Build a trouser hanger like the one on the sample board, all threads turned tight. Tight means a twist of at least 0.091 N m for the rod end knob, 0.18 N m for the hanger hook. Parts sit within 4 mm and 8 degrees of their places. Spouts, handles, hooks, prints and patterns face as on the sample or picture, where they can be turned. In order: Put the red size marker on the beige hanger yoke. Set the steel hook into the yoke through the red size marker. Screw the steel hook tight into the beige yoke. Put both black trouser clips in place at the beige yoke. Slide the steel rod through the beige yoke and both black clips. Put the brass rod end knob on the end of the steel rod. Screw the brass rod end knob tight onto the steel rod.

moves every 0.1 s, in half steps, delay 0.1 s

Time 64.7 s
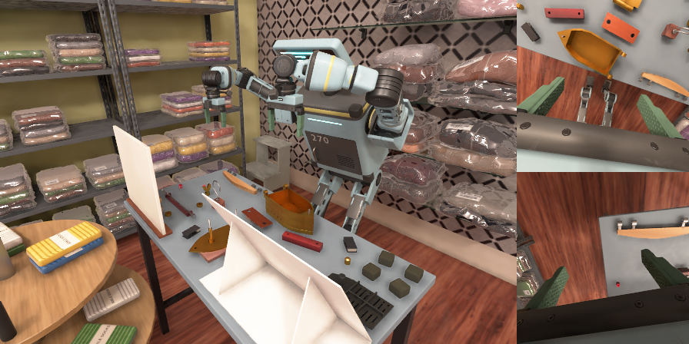C524 R445591600500600499572500431110e477545670 L519572493499600500427500569110e593535479

hold
R500494500 L500494500
R500482500e504480500 L500482500e495506492
R500468500e506462502 L502466500e491504489
R500456500498500502500e508448501 L502456500498500502500e492490493
R502448502e510442501 L502446500e492478501
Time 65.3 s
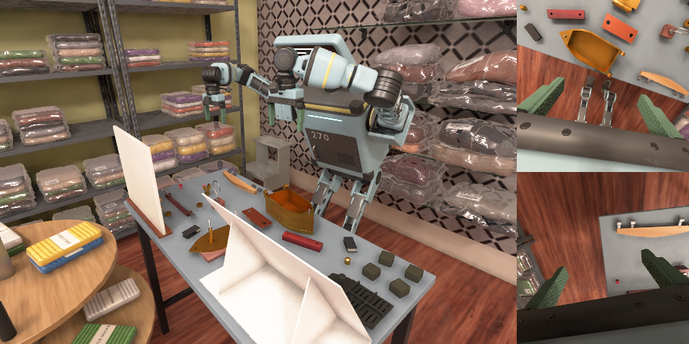C524 R445586600500600499572499431110e477540670 L519566493499600499427500569110e592535478

R502444502e510440499 L500442502e493470508
R500452500e508446499 L500452502e495470508
R500458500e506450498 L500460502e498470506
R500456500500500502500e508446501 L500456500e499466508
R500456502e510442501 L502456500498500502500e503462510
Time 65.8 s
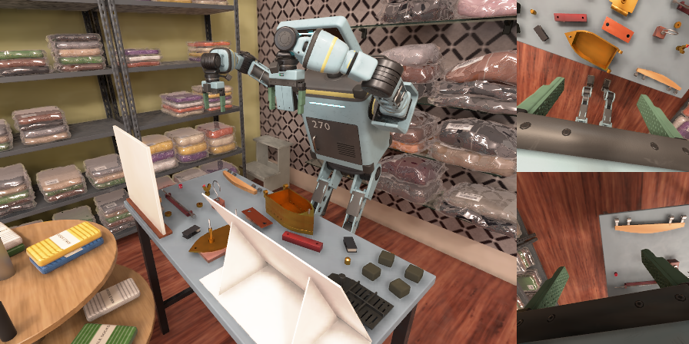C524 R445571600499600498572499431110e480525670 L519552494498600499428500569110e590528480

R500458502e510444499 L502460502e503464512
R500462500e508448499 L500462500e501466514
R500464500e508448497 L498462500e501466516
R500468500e508448497 L498468500e501468518
R500476500500500498500e507448492 L498480498502500498500e501474520
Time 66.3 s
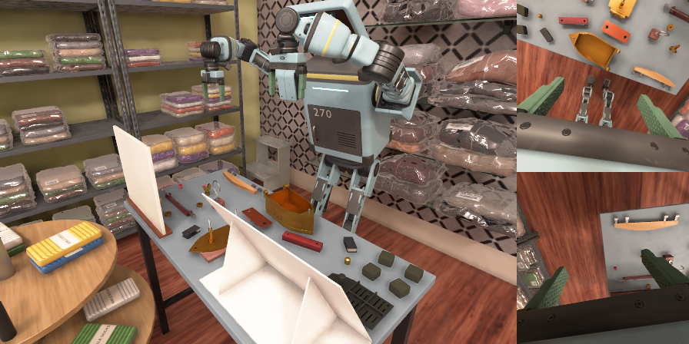C524 R445560600499600498572500431110e482510669 L519540494498600498428500569110e591517484

R498488498502500498500e503458490 L496492496e501482518
R496504498502500498500e499482490 L496506496502500498500e497500508
L496512496
R498502500
hold
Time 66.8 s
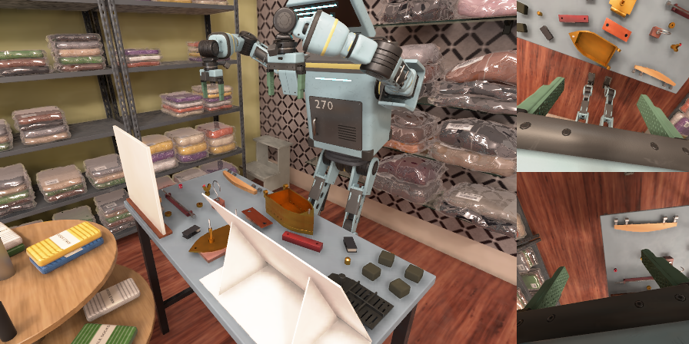C524 R445559600501600500572499431110e483502667 L519541493500600500428500569110e590515487

L504492504500500500500
B501499499
B508496492
B519490480
B531482467
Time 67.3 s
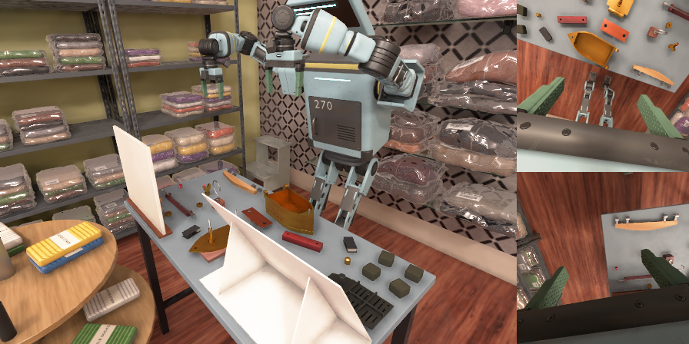C524 R444558602500600499571500430110e482502668 L516539494499600500429500570110e588514486

B541476456
B548471449
B550470446
B549470446
B545473451
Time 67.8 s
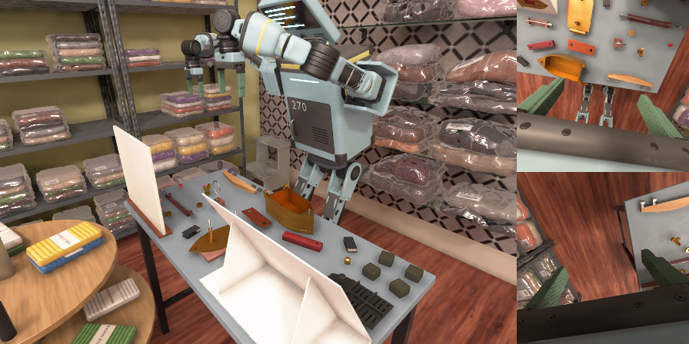C524 R418559623500600499557499418110e470502680 L469539504500600500443500582110e544514484

L504498500 B539477458
B529483468
B517490481
hold
hold
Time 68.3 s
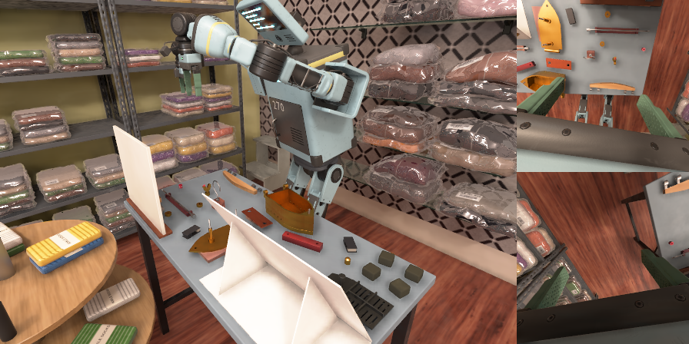C524 R404559641500600499547499412110e462502693 L440540516500600500453500588110e507514487

hold
hold
hold
hold
hold
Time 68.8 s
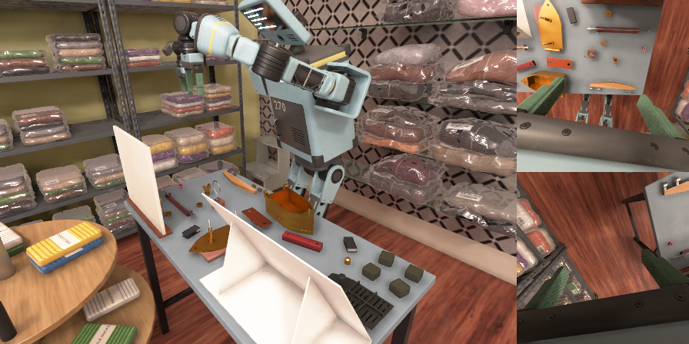C524 R405559640500600499547499412110e463502692 L441540516499600500453500588110e508514487

hold
hold
hold
hold
R498502502
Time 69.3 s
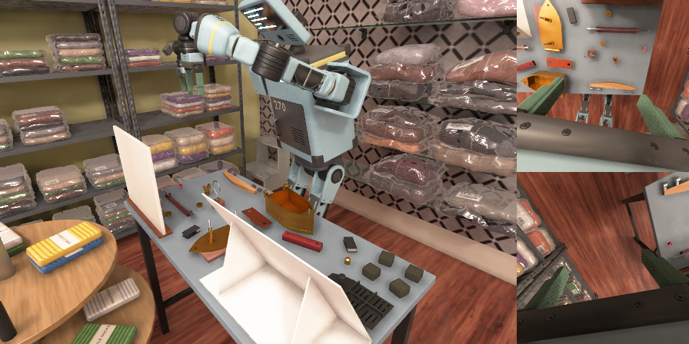C524 R405558640500600499547499412110e463502692 L442539516499600500453500588110e507514487

R498504504500500504500
R493508508500500506500
R489514511499500508500
R487520515499500510500e509508515
R485522515497498514500e511508517
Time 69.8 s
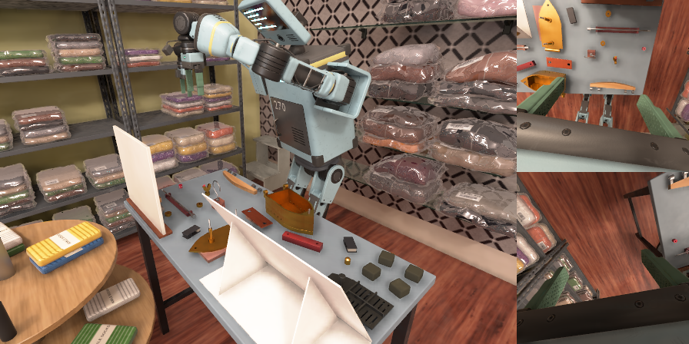C524 R403561642495600499547501412110e463503694 L442539516499600500453500588110e507514487

R483524517497498516500e512514521
R481530517497496518500e512520523
R479536514497494520500e512526527
R477534508494492524500e514528529
R480534503494490526500e516530529
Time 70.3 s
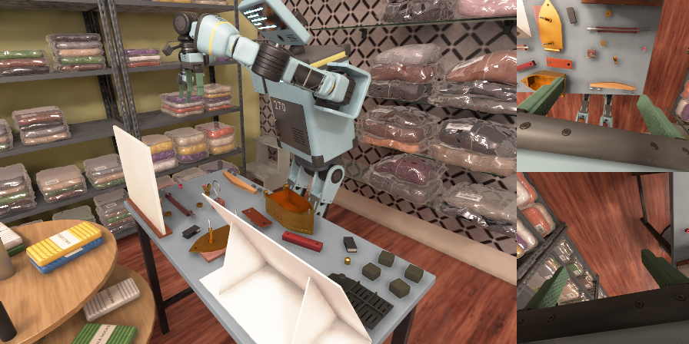C524 R398569646478597495549506413110e466508700 L442539516499600500453500588110e507514487

R482536497494486526500e512536527
R479526486492484527500e512538527
R477514480492480531500e514534525
R478502474493478536500
R474484468495476540500
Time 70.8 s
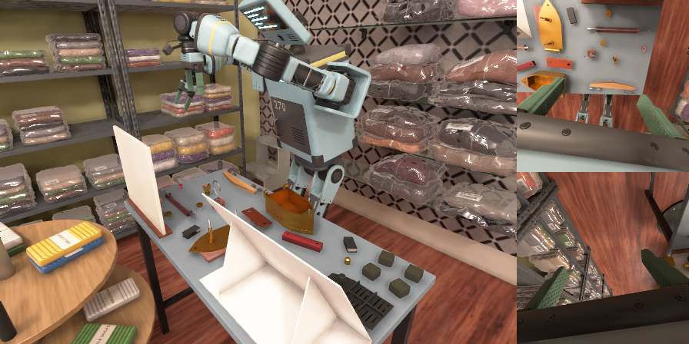C524 R392576643454587483559516421110e470517707 L442539516499600500453500588110e508514487

R473468464497474542500
R473454462499472544500e507530513
R475440458500472548500e507530513
R479430452502470552500e503534510
R488424447502470554500e503532510
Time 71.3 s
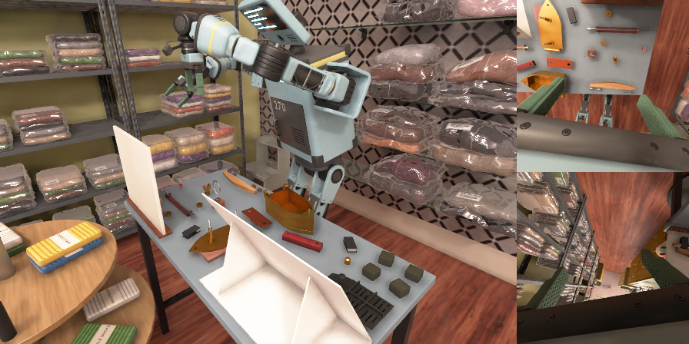C524 R385564633428561466566542437110e472526712 L442539516499600500453500588110e507515487

R496420444502468554500e500532506
R505422438502466556500e496534502
R509424432502464558500e492542501
R515436429502460558500e482550497
R522442425502458558500
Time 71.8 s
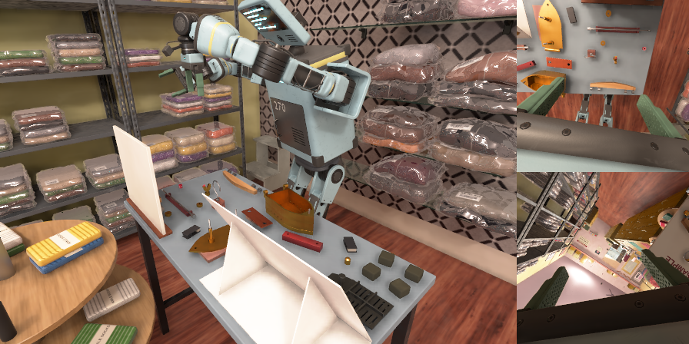C524 R386543616422520441551576458110e471536713 L442540516499600500453500588110e507515487

R532458420504456558500e473558484
R543478413508454559500e466558475
R555482408510452561500e462552469
R571496405513450563500
R583508404515450563500
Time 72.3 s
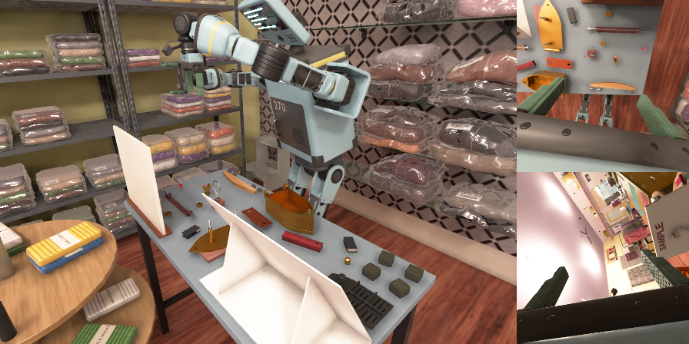C524 R398534593454487412513597479110e463551708 L442539516499600500453500588110e507515487

R593524407517450563500
R599538411519448564500e458534451
R604552417521446564500
R604564427524448562500
R599574439526448562500
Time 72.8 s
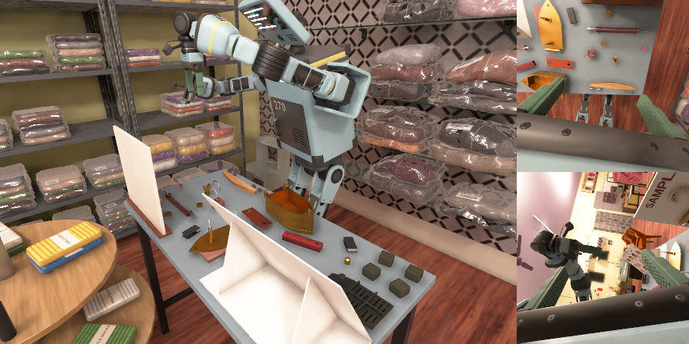C524 R425544568509492401460591489110e451560694 L442539516499600500453500588110e507514487

R590582452528448562500
R579590464528450562500
R566594477530452560500e464484443
R549594488532454558500e466476443
R534592499532454557500e470478442
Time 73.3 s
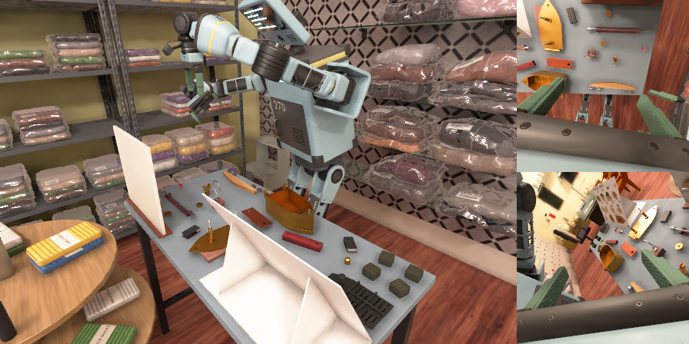C524 R447568558546535419421558480110e441560678 L442539516499600500453500588110e507514487

R518586505532458555500e476478444
R505578512532462551500e478476448
R493568518533464549500e480474450
R480562521531466546500e483474453
R472546522529470544500
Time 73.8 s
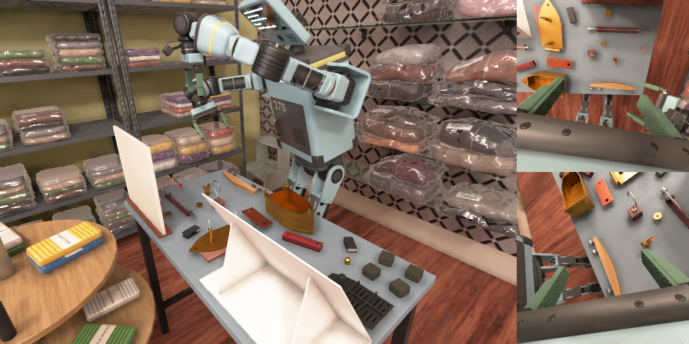C524 R449590560543578454412524459110e434554663 L442539516499600500453500588110e507515487

R468538522529474540500
R464530521527478536500
R462520519526480534500
R464512519522484530500
R469508516520486526500
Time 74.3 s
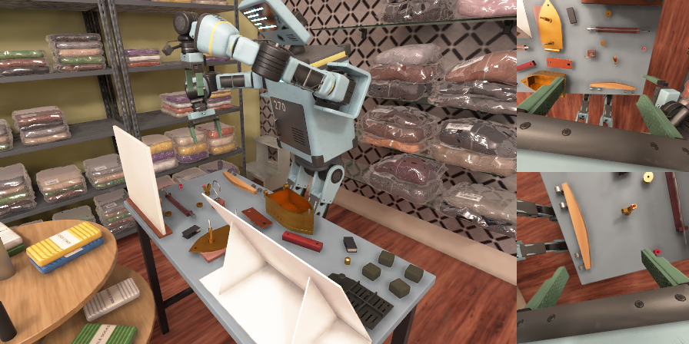C524 R440599566518597484418506443110e431547653 L442539516499600500453500588110e507514487

R471504514516490523500
R477502510513492519500
R481500509511494513500
R488500505507496509500
R494498502
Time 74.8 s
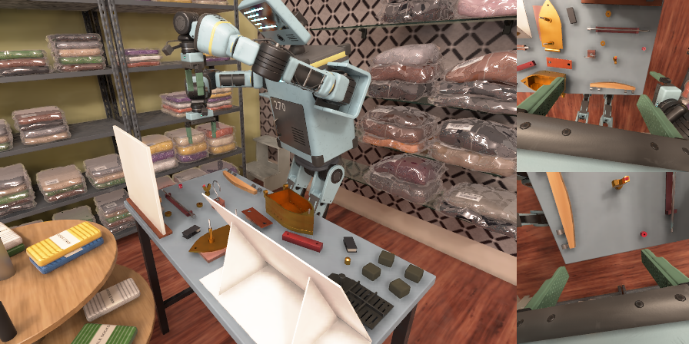C524 R433600569501600498423500436110e431543647 L442539516499600500453500588110e507514487

hold
hold
R481528491502508500460 L509528511500486500460e509500487
R461558479502518500460 L516556523500472500460e516498477
R452574470500522500460 L520570528500466500460e516502475
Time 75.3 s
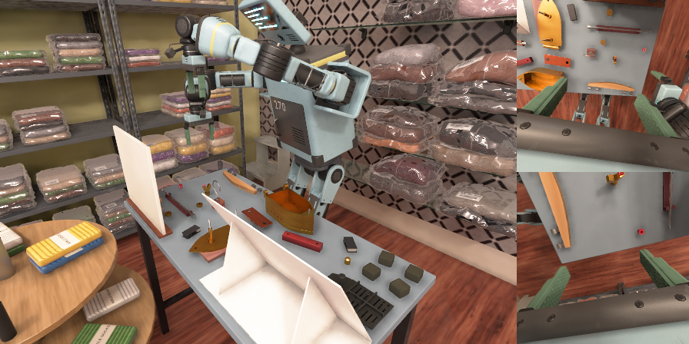C524 R430604568500600499420500440098e431544646 L443543518499600499447500585094e508514486

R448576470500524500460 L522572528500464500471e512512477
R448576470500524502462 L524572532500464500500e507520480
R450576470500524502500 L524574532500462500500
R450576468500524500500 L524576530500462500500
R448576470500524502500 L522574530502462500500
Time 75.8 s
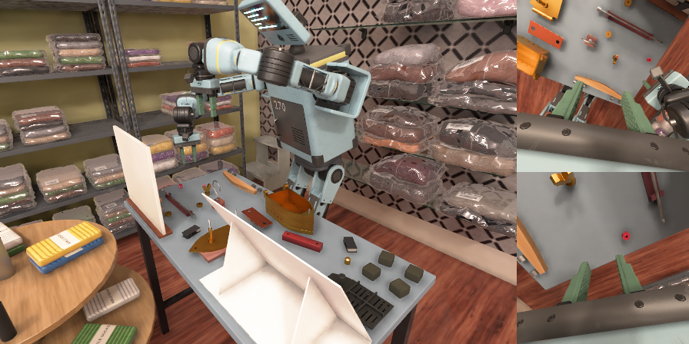C524 R416625559501600500409501459038e432554635 L449564526499600499421500561058e511518481

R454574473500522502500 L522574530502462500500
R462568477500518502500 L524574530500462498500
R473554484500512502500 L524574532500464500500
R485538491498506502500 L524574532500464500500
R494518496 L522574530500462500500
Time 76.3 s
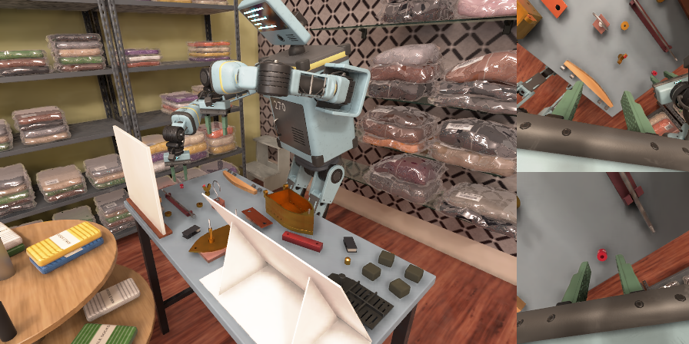C524 R406643553500600500403500475038e436565621 L455585534499600499404500530058e509526479

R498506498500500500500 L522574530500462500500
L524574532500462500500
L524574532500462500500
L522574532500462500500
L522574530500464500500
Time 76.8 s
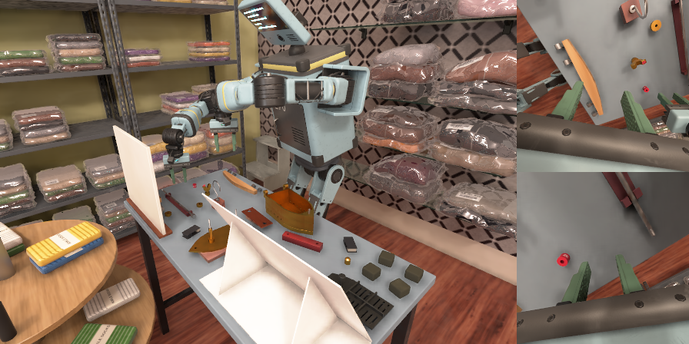C524 R405644553500600500403500476038e437566619 L462606543500600499400500494058e506536481

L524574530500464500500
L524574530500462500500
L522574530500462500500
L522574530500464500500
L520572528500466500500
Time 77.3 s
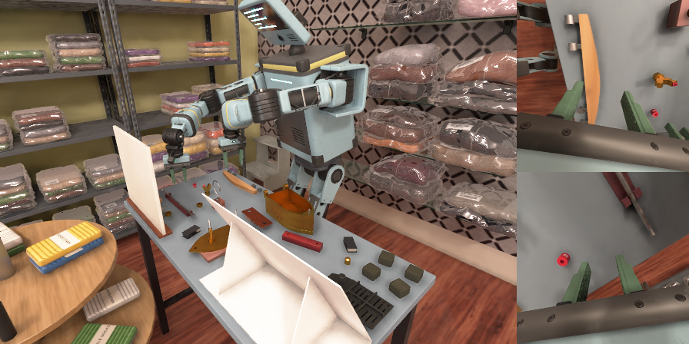C524 R405644553500600500403500476038e437566619 L468627551501600499409500459058e502548486

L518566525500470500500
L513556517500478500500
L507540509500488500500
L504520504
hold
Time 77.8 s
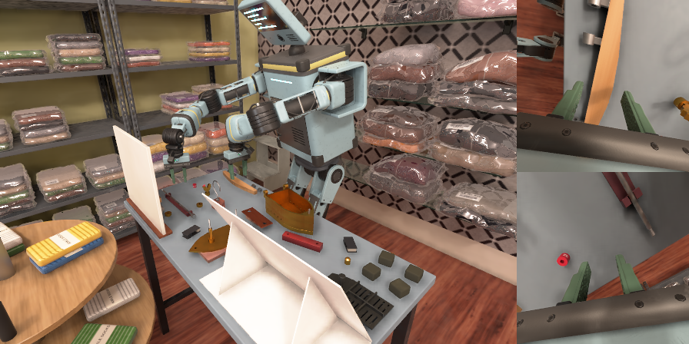C524 R405644553500600500403500476038e437566619 L471642556501600499419500441058e501559491

L500500500
hold
R502500500500498500500
R506498500500488500500
R508498501500476500500
R510498501500470500500
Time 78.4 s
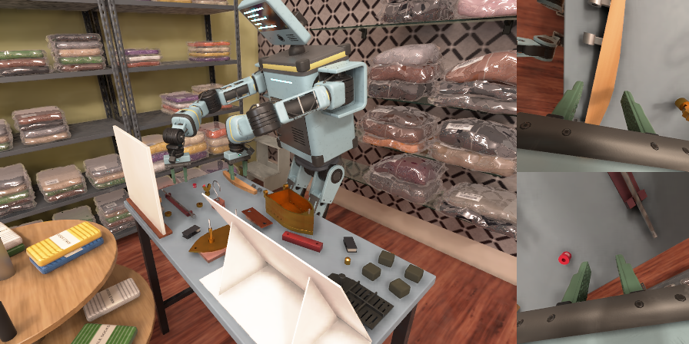C524 R406644553500600500405500469038e437566619 L471642556501600499419500441058e501559491

R512498501500466500500
R512496503500466500500
R512496503500466500500
R514498501500466498500
R514498501500466498500
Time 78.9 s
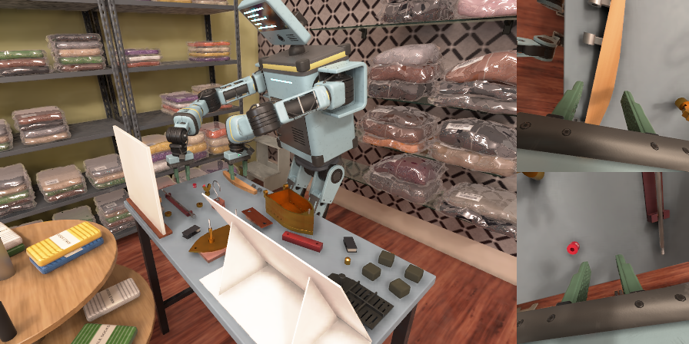C524 R409643553500600500420500441038e436565622 L471642556501600499419500441058e501559491

R512498501500466500500
R512496501500466500500
R514496501502466500500
R512496501502466500500
R512498501500466500500
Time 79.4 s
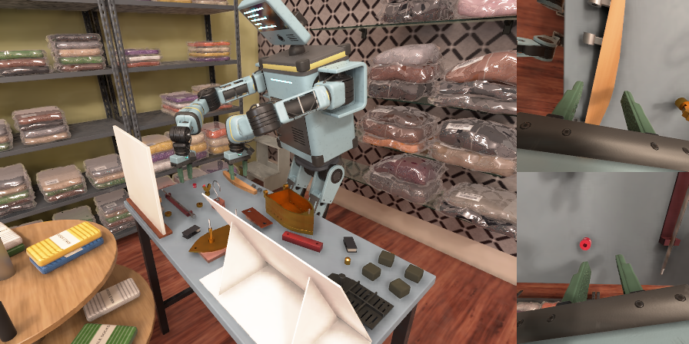C524 R413642554500600500443500418038e435564624 L471642556501600499419500441058e501559491

R512498501500466498500
R514496501500466498500
R514496501500466500500
R512496503500466500500
R512498503500466500500
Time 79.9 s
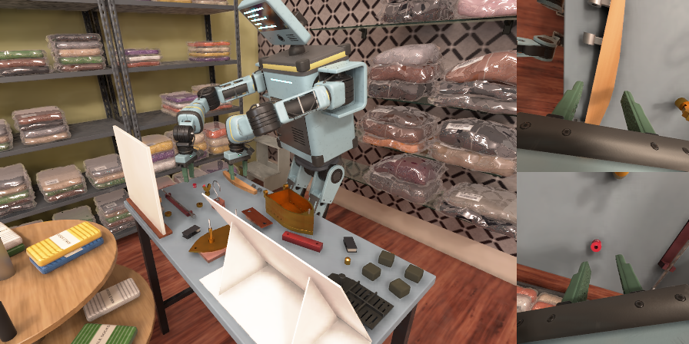C524 R417642554500600500473500404038e435564625 L471642556501600499419500441058e501559491

R512498501500466500500
R512498501500466500500
R514496501500464500500
R514498501500466498500
R512502501500470498500
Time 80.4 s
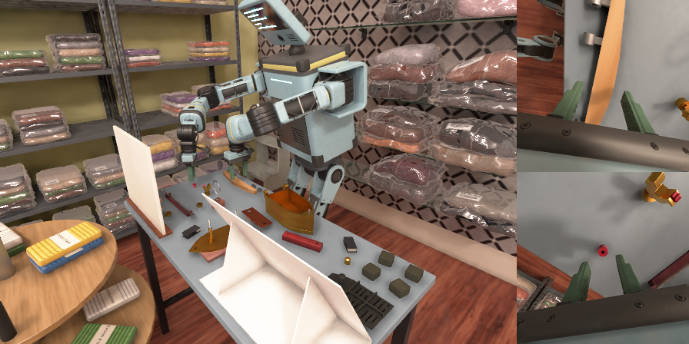C524 R420641554500600499507499400038e434563627 L471642556501600499419500441058e501559491

R508508501502474500500
R506514500502482500500
R504516500500490500500
R502512500
R500504500
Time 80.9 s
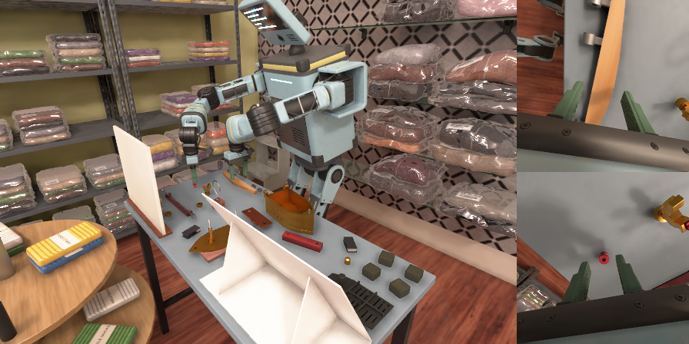C524 R422644555500600500525500403038e434564626 L471642556501600499419500441058e501559491

hold
hold
R500516498500502500500 L500514496500500502500
R500532498500504500500 L502528494
R500536500 L502536496
R498526500 L500536498
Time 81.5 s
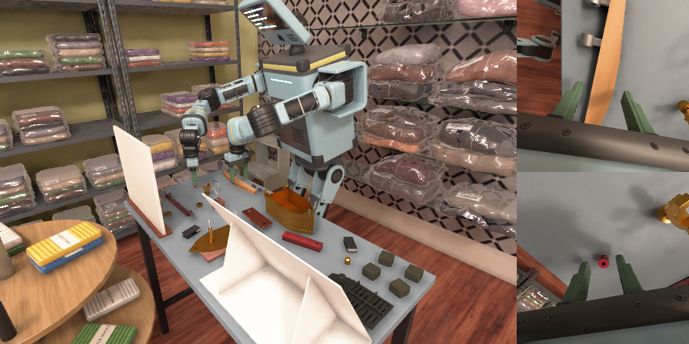C524 R422647554500600500523500403038e435566625 L472645555500600499419499441058e502561491

R500514500 L500532500
L500522500
L500512500
L502504500
hold
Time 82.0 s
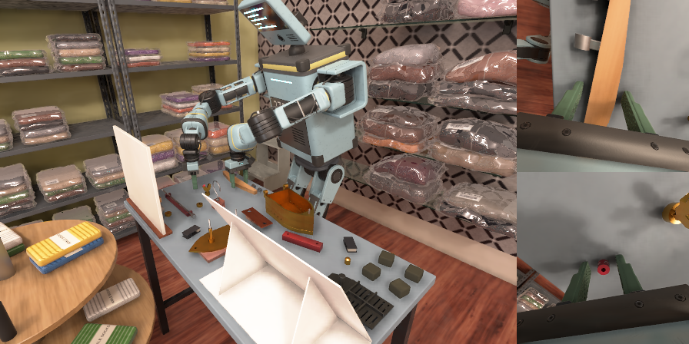C524 R422651554500600500523500403038e436568625 L472652555500600499419499441058e502565492

R500502500500500500461
hold
hold
hold
L500500500500502500460
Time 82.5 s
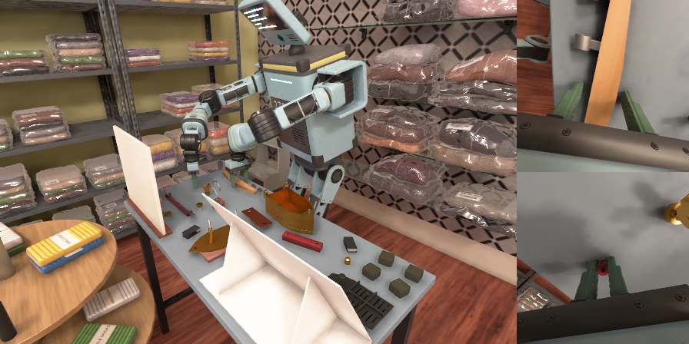C524 R422651554500600500523500403015e436568625 L472652555500600499419499441058e502565492

L500500500500502500460
L500500500500500500460
L500500500500500500464
hold
hold
R500476500 L498482500502502504500
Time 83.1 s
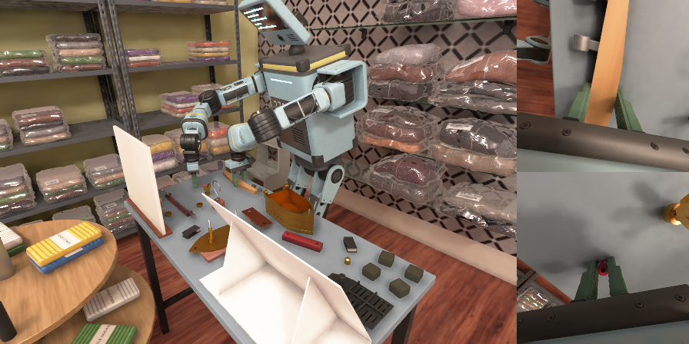C524 R422651554500600500523500403015e436568625 L472652555500600499418499442035e502565492

R500452500e489468509 L498466500503506508500
R500432500e487458511 L496462502503510516500
R500426500500498498500e487458513 L496468502505516520500
R500414500500494498500 L496472502506520525500
R504408502500492500500 L494474502506520527500
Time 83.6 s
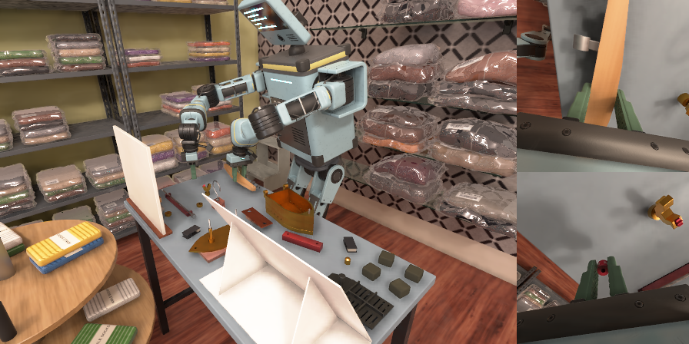C524 R422637554500600499524499403015e433560627 L471645555489599502415491449035e503561488

R520412507500492500500 L494476504508522529500
R537424517500492498500 L496476504508522529500
R556438526500492498500 L496476504506520529500e518490475
R572446533500492500500 L496474504506520529500
R581454538500492500500 L498474504506522527500
